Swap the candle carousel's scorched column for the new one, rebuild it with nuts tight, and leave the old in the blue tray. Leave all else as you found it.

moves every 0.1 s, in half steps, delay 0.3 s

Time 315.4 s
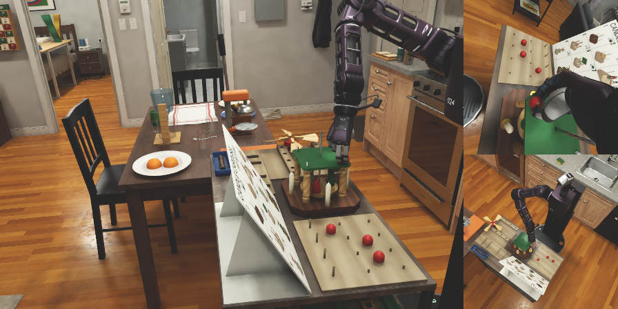C524 R574611492515597522447526419019t511523604i520555605m505555605r491535547l482535543e591514546

R499500503501628502500e483522470
R501502502500628500500e487498447
R503502503500628500500
R503500503502626499500e494482433
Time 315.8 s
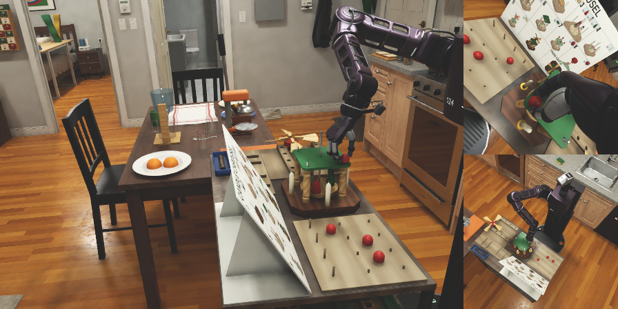C524 R574611493526596504405526484019t513523604i520555605m505554605r491536547l482535543e587527554

R503500501502628499500e496484437
R504500500503628501500e498486442
R508502499502620499500e511466431
R508502499501600497500e539420389
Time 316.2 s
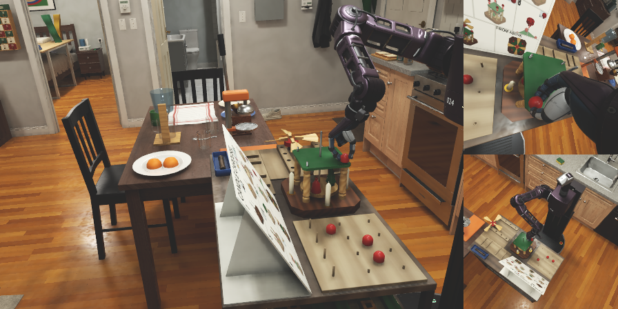C524 R574611493520596482427527563019t512522604i520554605m505554605r491536547l482535543e585526543

R504500498502574499500e551418386
R499498498501540502500
hold
R498500501500502500500
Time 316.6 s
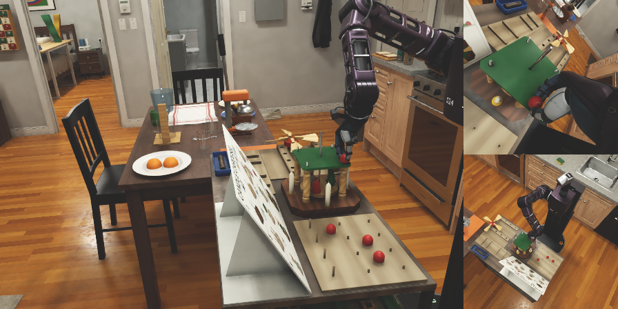C524 R575612493505596474486527595019t513522604i520554605m505554605r491536547l482535543e588517528

hold
hold
R499502498502484499500t503509498m500497499
R499502498501464497500t501504500i500498500m500499500e492508516
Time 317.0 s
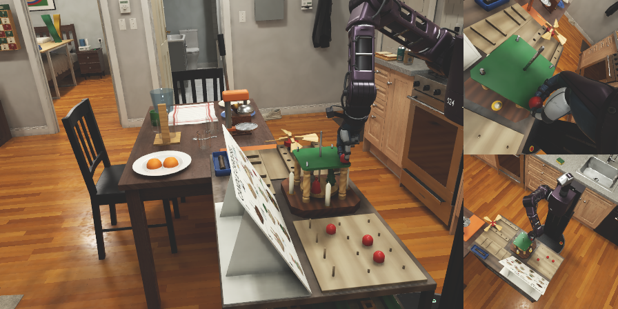C524 R574611493499596473502527596019t512523604i520554605m505554605r491536547l482535543e592512520

R497502499499430498500t500499500i500501500m500501500e480522551
R497502497499400498500t499497500i500502500m500503500e469540584
R497502497500384500500t499495500i500504500m500505500e468556597
R496500495501380502500i500504500e479546586
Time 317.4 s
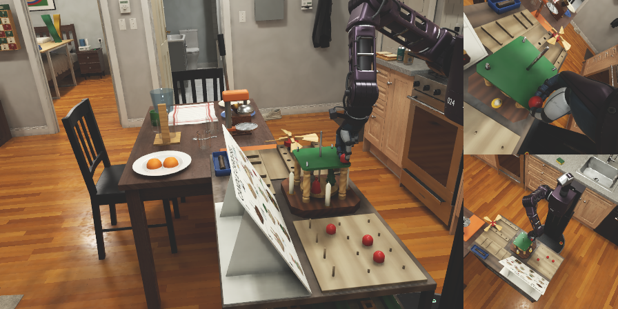C524 R575611493504597474487526596020t513522604i520555605m505554605r491536547l482535543e592512520

R498498494501380502500m500503500
R501498491500382500500i500502500m500503500r500500501l500500501e499524567
R503498492500382500500i500502500r500500503l501498502e500538580
R502500495500382500500r500498505l500499504
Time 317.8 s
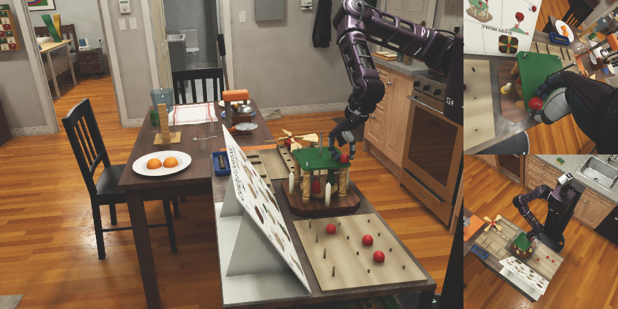C524 R574612493521597485423526558029t512518604i520559605m505559605r491536547l482535543e586521537

R502500495500382500500t500499500r500499503l500499503e509526563
R504500494500382500500i500501500m500501500r500498504l500500505
R504500494500380500500
R503498497500382500500r500499503
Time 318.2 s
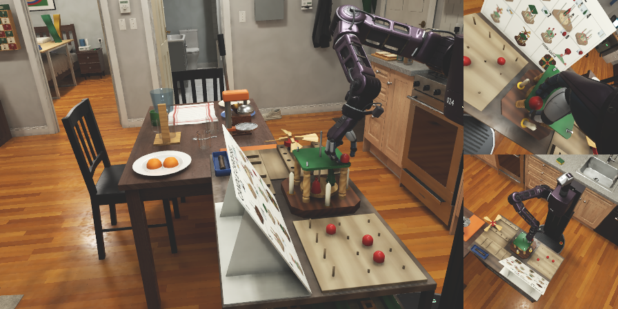C524 R574612493526596505405526481032t512517604i520561605m505562605r491535551l482533545e586526551

R505500496500388500500e503508512
R504500494500390500500r500500502e495546526
R505500496500388500500r500500501e491576530
R504500500502384499500
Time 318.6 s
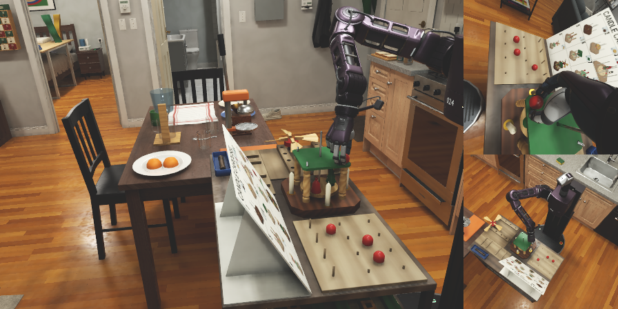C524 R574612493514597522450526418033t512516604i520562605m505562605r491534554l482533550e588527558

R506500500502382499500
R507500497500380500500
R506500500500380500500e485524467
R505500502500380500500e485506457
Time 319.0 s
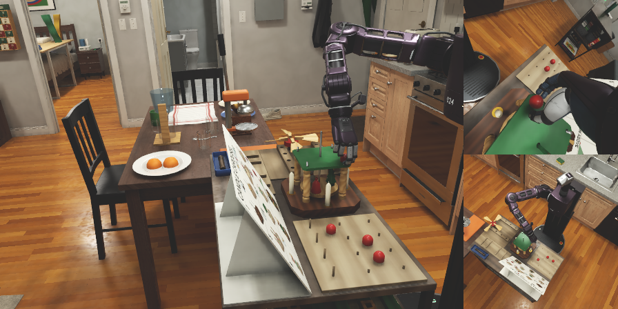C524 R574612493494596526523526406034t512516604i520562605m505562605r491534555l482533550e587538562

R503498503501380502500e486478443
R503498501503380501500e489452431
R503498501503382501500e495440429
R503500501502382499500e500444431
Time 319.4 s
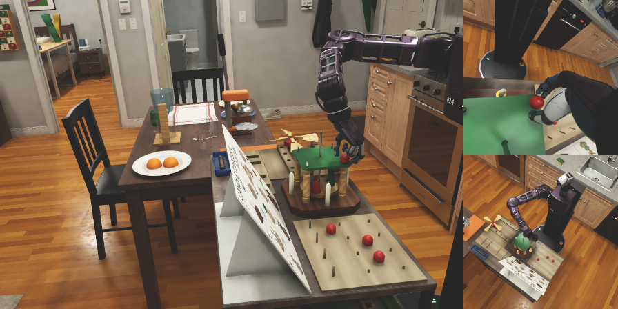C524 R574612493478597512585525454034t512516604i520562605m505562605r491534555l482533550e583543556

R502500504502382499500e504450440
R500498504500384500500e505464453
R499498503500396500500
R500498500502416499500e502490484
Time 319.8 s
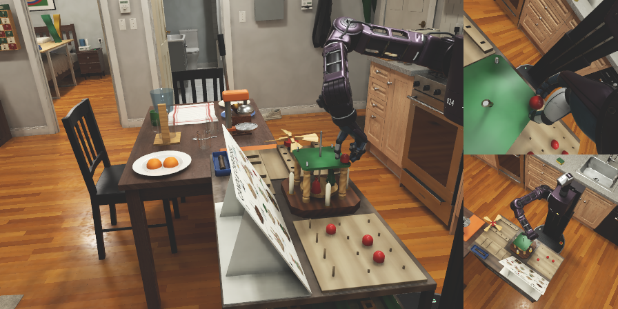C524 R575612492475597494594526523034t512516604i520562605m505562605r491534555l482533550e582534542

R500500500502448499500
R501500497500478500500
hold
R502498499
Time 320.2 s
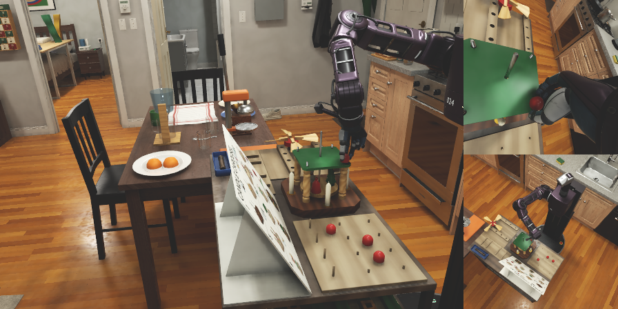C524 R574612493487597478552526582034t512516604i520562605m505562605r491534555l482533550e583529536

hold
Rt500504500i500495500m500495500
hold
Ri500495500
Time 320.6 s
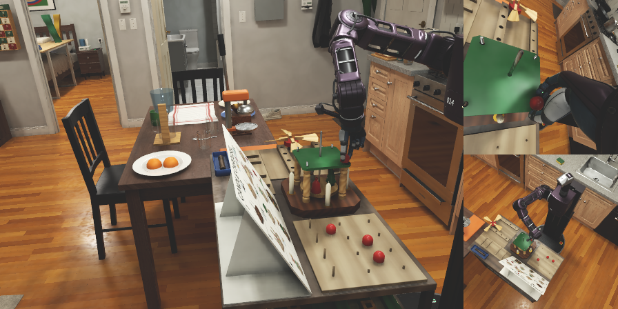C524 R574612493488597477548526584034t512516604i520562605m505562605r491534555l482533550e583528535

Rt500503500i500495500m500495500
Rt500503500i500495500m500495500
Rt500503500i500495500
Rt500501500i500499500m500499500
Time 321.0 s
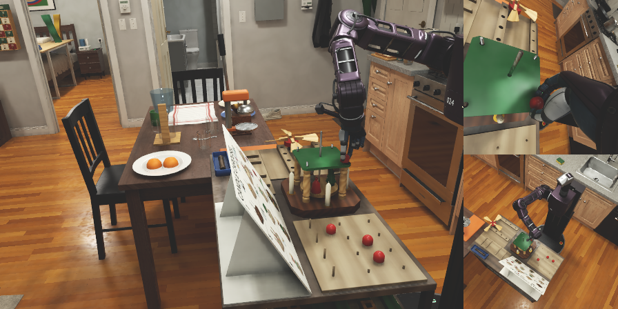C524 R574612493488597477548526584024t512520604i520557605m505557605r491534555l482533550e583528536

Rt501505499i500498499m500498499r500500499
R502500495501508502500t501510498i499496498m500496498r500500497l500500498
R502500495501530502500t501512497i499494498m500495497l501500498
R503500497500558500500i499493498m500493497e500502504
R505500496500592500500m500493498r500500498l501501498
R504500494500614500500r500500498e502500521
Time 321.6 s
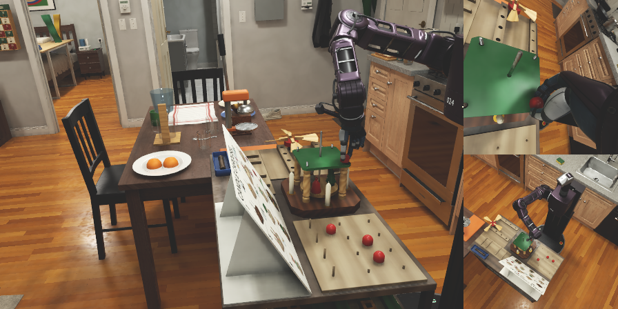C524 R574612493487597477548526584022t513521604i520555605m505556606r491534555l482533550e583528536

R501500493498624501500t503510498r500500498l500500498
R501502493498626501500
R500502494498626501500r500500498l500500498e503524559
R498502494498626501500
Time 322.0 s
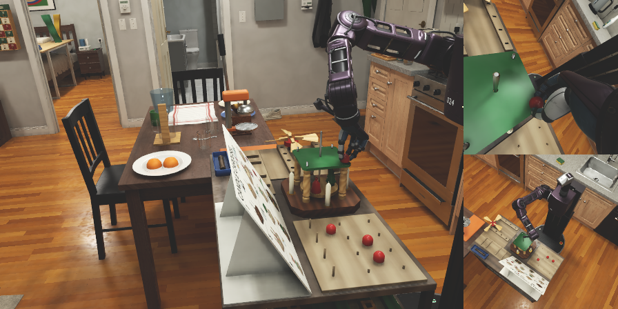C524 R575611493477597489586526543019t511523604i520554605m505555605r492534552l482534547e583529538

R496502495498626501500e511510558
R496502495500626500500r500501498l500501498e513496549
R494502496500626500500e515490542
R495502498498622501500e517472526
